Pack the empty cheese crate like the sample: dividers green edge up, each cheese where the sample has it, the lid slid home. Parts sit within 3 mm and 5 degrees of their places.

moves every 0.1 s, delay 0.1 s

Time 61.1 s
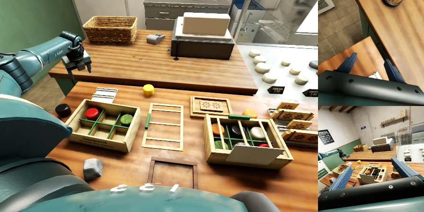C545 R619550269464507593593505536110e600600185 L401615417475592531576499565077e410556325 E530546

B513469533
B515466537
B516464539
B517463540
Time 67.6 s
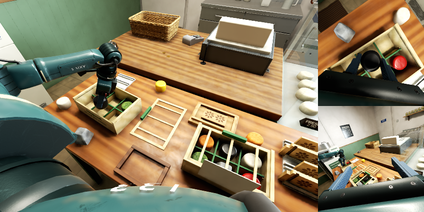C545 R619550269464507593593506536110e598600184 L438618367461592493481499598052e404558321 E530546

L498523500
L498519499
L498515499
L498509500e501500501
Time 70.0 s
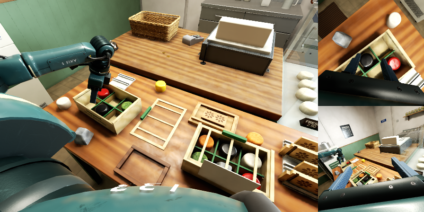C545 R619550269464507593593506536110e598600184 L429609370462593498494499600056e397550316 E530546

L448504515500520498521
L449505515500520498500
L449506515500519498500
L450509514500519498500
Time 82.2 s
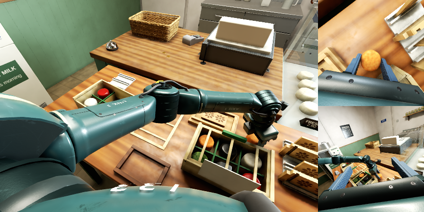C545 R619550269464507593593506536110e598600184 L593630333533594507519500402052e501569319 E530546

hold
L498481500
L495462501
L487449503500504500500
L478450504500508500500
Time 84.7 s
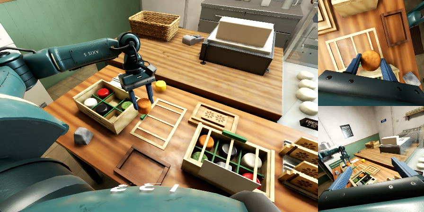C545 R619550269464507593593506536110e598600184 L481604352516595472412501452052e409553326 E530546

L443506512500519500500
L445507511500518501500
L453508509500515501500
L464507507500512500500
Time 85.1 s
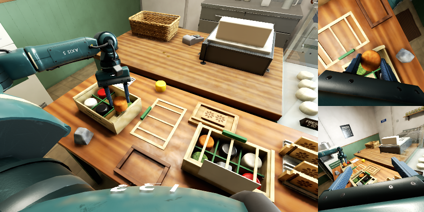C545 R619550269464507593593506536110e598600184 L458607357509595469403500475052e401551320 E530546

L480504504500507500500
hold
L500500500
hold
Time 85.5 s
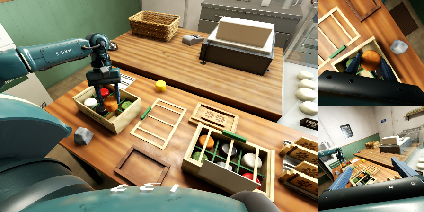C545 R619550269464507593593506536110e598600184 L453608358506595468402500481052e400550319 E530546

L501502500
L501512499
L501524497
L501530496
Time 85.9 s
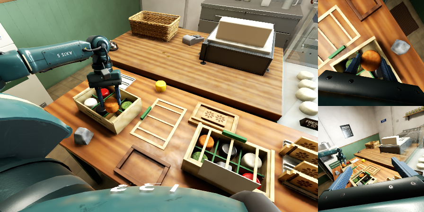C545 R619550269464507593593506536110e598600184 L454613357507595468402500481052e400551319 E530546

L501530496
L501527496
L500523497
L500519498
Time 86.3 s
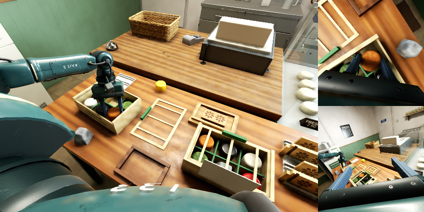C545 R619550269464507593593506536110e598600184 L454625356507595468402500481052e401554319 E530546

L500515498
L500509499
L500504500
hold
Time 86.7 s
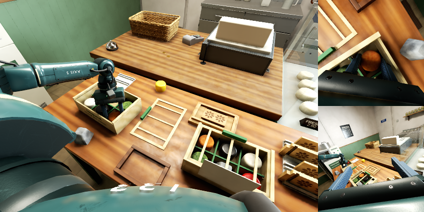C545 R619550269464507593593506536110e598600184 L454629355507595468402500481052e402556320 E530546

hold
L500500500500500500510
L500500500500500500504
hold
hold
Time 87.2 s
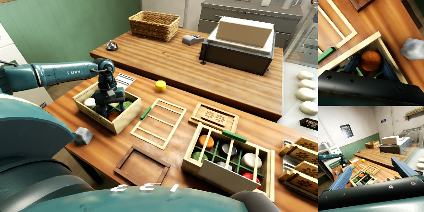C545 R619550269464507593593506536110e598600184 L454629355507595469402500481056e402556320 E530546

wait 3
L500494500
L500486501
L500471504
L499460505500499500500
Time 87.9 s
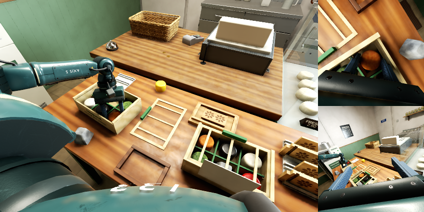C545 R619550269464507593593506536110e598600184 L454625356507595469402500481056e401554319 E530546

L495458502500492500500
L492465497499483500500
L491479494499473500500
L492492492499466499500
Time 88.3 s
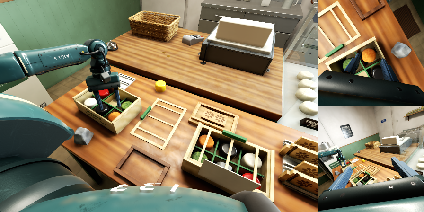C545 R619550269464507593593506536110e598600184 L452610356512595470406500465056e396548315 E530546

L492499491500463499500
L490501491500463499508
L489502491499462500500
L489502491499462499500
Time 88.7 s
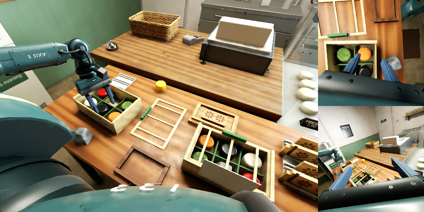C545 R619550269464507593593506536110e598600184 L448609352527594480436501423064e388540304 E530546

L489502491499462499500e484480470
L487502491499463499500
L487502492500463499500
L487502491500463500500
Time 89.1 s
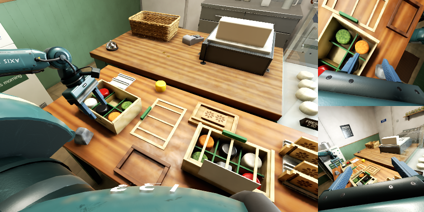C545 R619550269464507593593506536110e598600184 L443610348535593495486501401064e382531292 E530546

L487502491500463500500
L486502492500463500500
L485502492500462499500e498481478
L485502491500462499500e499483480
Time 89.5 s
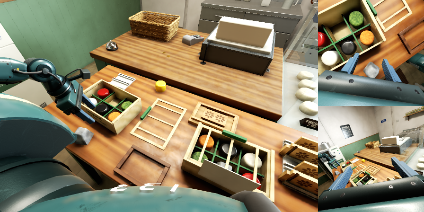C545 R619550269464507593593506536110e598600184 L438611345533593515538501408064e381523282 E530546

L485502491501462499500e501483483
L485502491500463500500e501485486
L485502490500463499500e501491487
L485502491500464499500e498498486
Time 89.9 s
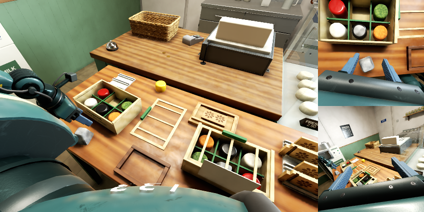C545 R619550269464507593593506536110e598600184 L432612341522593530580500440064e381517276 E530546

L487501493501470499500
L490501495500478500500
L494501497500488500500
hold
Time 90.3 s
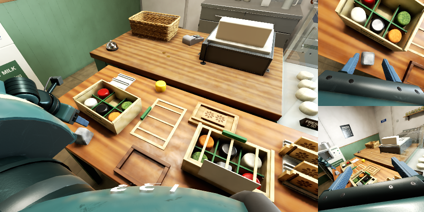C545 R619550269464507593593506536110e598600184 L427612338511592537597499474064e380518272 E530546

hold
hold
L499511500500497500494
L499522501500495500500
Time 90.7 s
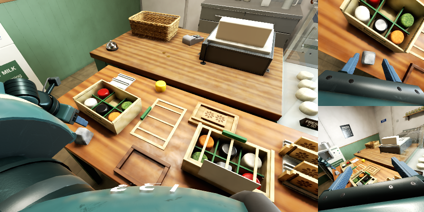C545 R619550269464507593593506536110e598600184 L427613338510592537597499476064e380519273 E530546

L499526501500495500500
L499523501499498501495
L499520500
L500517500500500500500
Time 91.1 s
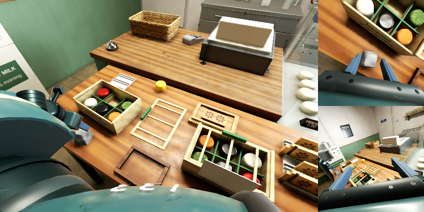C545 R619550269464507593593506536110e598600184 L426623338508593537598500481053e380525279 E530546

L500511500
L500505500
hold
hold
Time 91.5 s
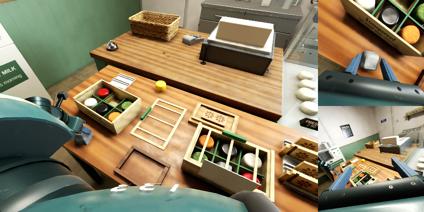C545 R619550269464507593593506536110e598600184 L426627338508593537598499481053e379527280 E530546

L500500500500500500494
hold
L500500500500500500494
L500500500500500500494
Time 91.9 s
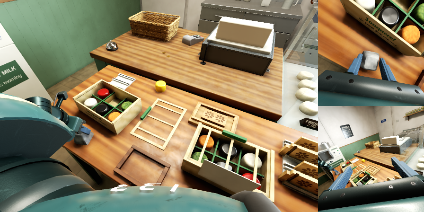C545 R619550269464507593593506536110e598600184 L426627338508593537598499481045e379527280 E530546

L500500500500500500494
L500500500500500500494
hold
hold
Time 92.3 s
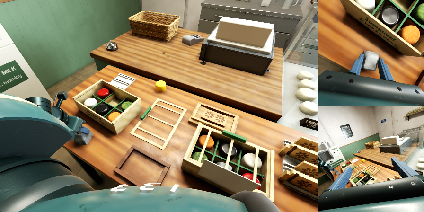C545 R619550269464507593593506536110e598600184 L426627338508593537598499481039e380527280 E530546

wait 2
L501483501
L502466504
L506456511500502500500
L510456519500505500500
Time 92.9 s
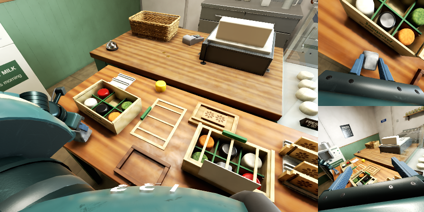C545 R619550269464507593593506536110e598600184 L427618339508593537598499481039e380522276 E530546

L514461528500508500500
L518469535500509500500
L522480541500510500500
L523489545500511499500
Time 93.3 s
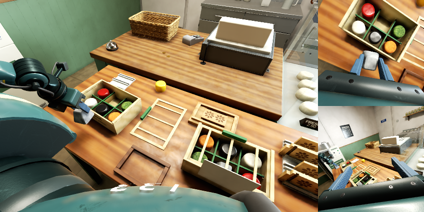C545 R619550269464507593593506536110e598600184 L433603351511593536595500470039e381524283 E530546

L523497546501511499500
L523501546501511500500
L524505545501511500500
L523507544500511500500
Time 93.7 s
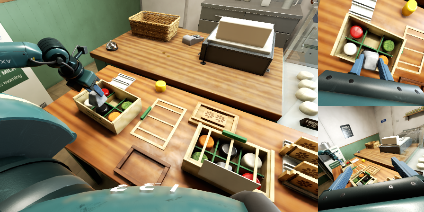C545 R619550269464507593593506536110e598600184 L442602371517593534589500455039e385536299 E530546

L519507537500509500500
L514505527501507500500
L507503515
hold
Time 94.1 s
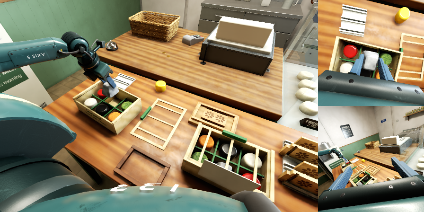C545 R619550269464507593593506536110e598600184 L449605384522593531583500444039e391544309 E530546

hold
hold
L500513500
L500525500
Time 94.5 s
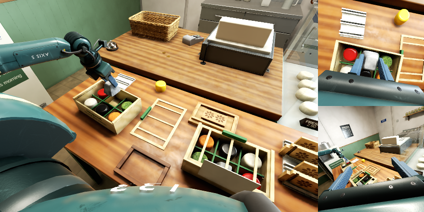C545 R619550269464507593593506536110e598600184 L449605385521592532583500444039e391545310 E530546

L500531500
L500529500
L500527500
L500523500
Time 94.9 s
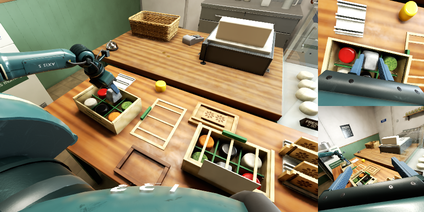C545 R619550269464507593593506536110e598600184 L450618385522592532583500444039e393548311 E530546

L499519500
L500515499
L500509499
L500503500
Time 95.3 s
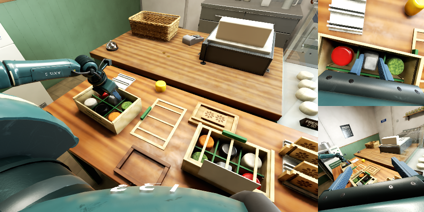C545 R619550269464507593593506536110e598600184 L450625385522592532583500444039e394550312 E530546

hold
hold
L500501501500500500510
L500501501500500500504
hold
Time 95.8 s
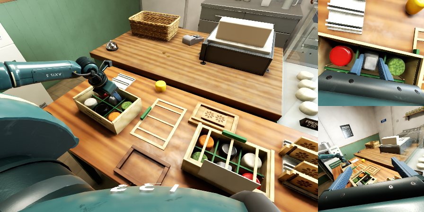C545 R619550269464507593593506536110e598600184 L450625385522592532583500444045e394550312 E530546

hold
hold
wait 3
L500494500
L499487500
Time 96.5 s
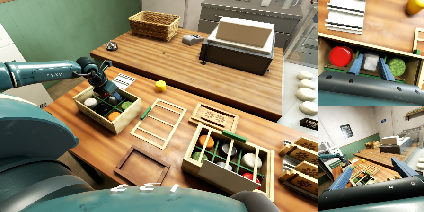C545 R619550269464507593593506536110e598600184 L450625385522592532583500444043e394550312 E530546

L500475500
L502467499
L512465494498499501500
L523471489495498503500
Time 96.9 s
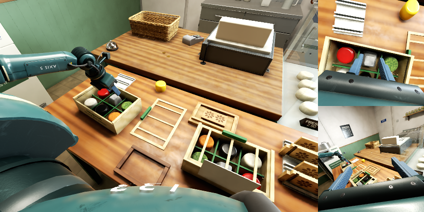C545 R619550269464507593593506536110e598600184 L451613384521593531584500445043e392547311 E530546

L535486484493498504500e515508517
L542498481493497505500e521512522
L544506479492497505500
L544509478492497505494
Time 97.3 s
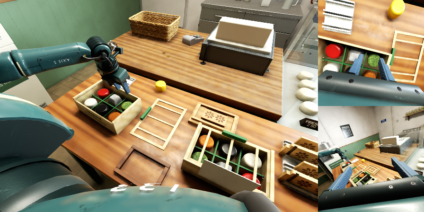C545 R619550269464507593593506536110e598600184 L467610377514596522586500448043e400551319 E530546

L543511479492497505500
L541513480493497504494
L531513485494497503500
L521512490496498502497
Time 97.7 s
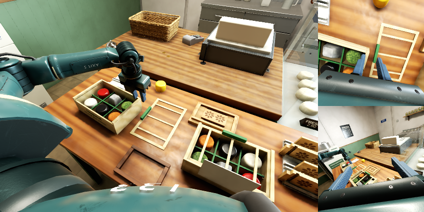C545 R619550269464507593593506536110e598600184 L483615369507599513588500452031e412558327 E530546

L510508495
L503504498
L500501500500500500500
hold
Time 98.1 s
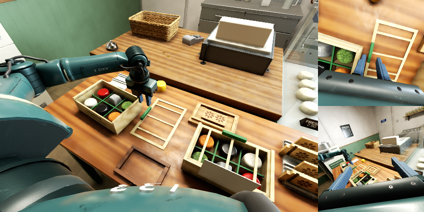C545 R619550269464507593593506536110e598600184 L486617368506599511588500453028e415560329 E530546

L500502500500500500493
L500513500
L500526500
L500532499
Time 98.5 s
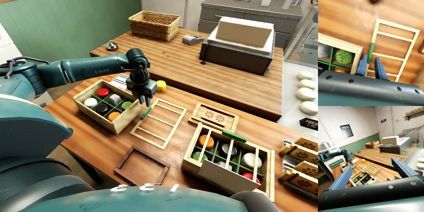C545 R619550269464507593593506536110e598600184 L486622368506599511588500453021e416562328 E530546

L499529500
L500524500
L500521500
L500513500
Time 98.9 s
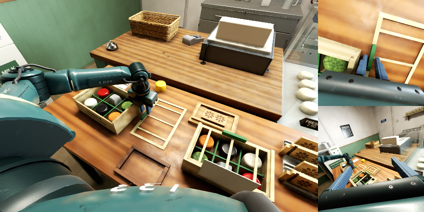C545 R619550269464507593593506536110e598600184 L486633368506599511588500453021e417565328 E530546

L499506500
hold
hold
L501500500500500500479
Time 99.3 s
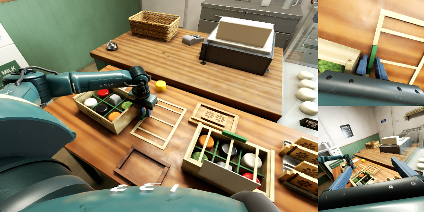C545 R619550269464507593593506536110e598600184 L486635368506599511588500453021e417566328 E530546

hold
hold
hold
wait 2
L499481500
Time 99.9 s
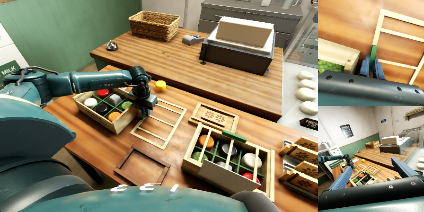C545 R619550269464507593593506536110e598600184 L486635368506599511588500453011e417566328 E530546

L497463498500499500500
L489449495500493500500
L480447490500485500500
L469457484500476500500
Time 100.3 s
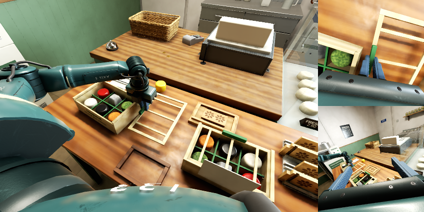C545 R619550269464507593593506536110e598600184 L483619367506599512591500459011e411559326 E530546

L460472479499470500500
L458487478499467500500
L459495479499466501500
L459499478499466501500
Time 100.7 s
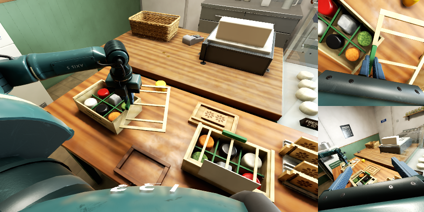C545 R619550269464507593593506536110e598600184 L467609358501599513600499501011e398551317 E530546

L457500477500465500500
L456502477500465500500
L456503477500465500500
L457505477499466500500
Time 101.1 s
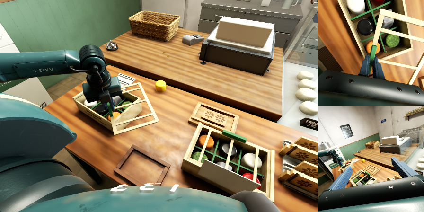C545 R619550269464507593593506536110e598600184 L450609349495599511587499549011e387540304 E530546

L460505478499468500500
L467505482500474500500e489482474
L477503487500481500500e493489481
L488502493500490500500
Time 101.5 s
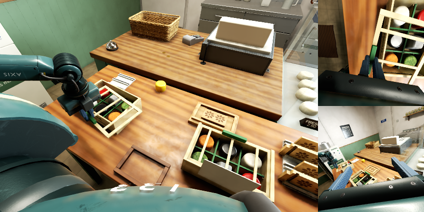C545 R619550269464507593593505536110e598600184 L435612340491599508560499580011e383531293 E530546

hold
hold
hold
L486500492
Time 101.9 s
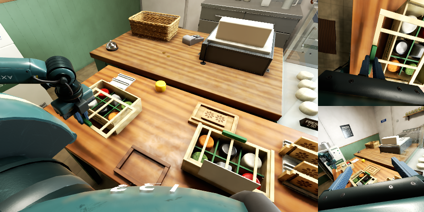C545 R619550269464507593593506536110e598600184 L433612339490599507555499583011e382531292 E530546

L472501482
L462502475
L459502473
L460502474
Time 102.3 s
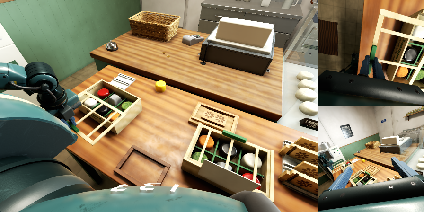C545 R619550269464507593593506536110e598600184 L419613330491599507556499583011e381520278 E530546

L465503477
L478509485
L489515494
L498513502
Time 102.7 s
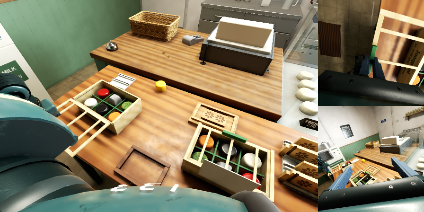C545 R619550269464507593593506536110e598600184 L409616323491599507556499583011e381514271 E530546

L503508506
hold
hold
hold
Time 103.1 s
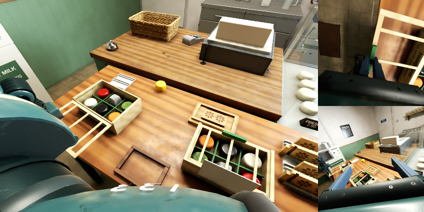C545 R619550269464507593593506536110e598600184 L410618325491599507556499583011e381516274 E530546

hold
L502500502
L503500504
L503500505
L503500505e498506501
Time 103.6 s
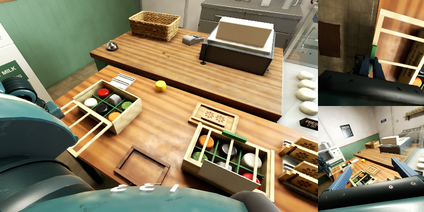C545 R619550269464507593593506536110e598600184 L410618326490599507556499583011e381517275 E530546

L504500505
L504500505
L503500505
L503500504
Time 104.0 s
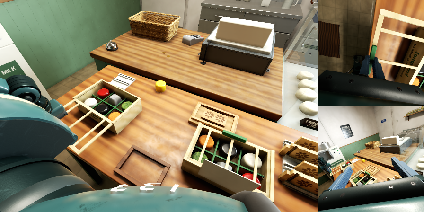C545 R619550269464507593593506536110e598600184 L412618328491599507556499583011e381519276 E530546

hold
L500500501
L500500501
hold
L501499502
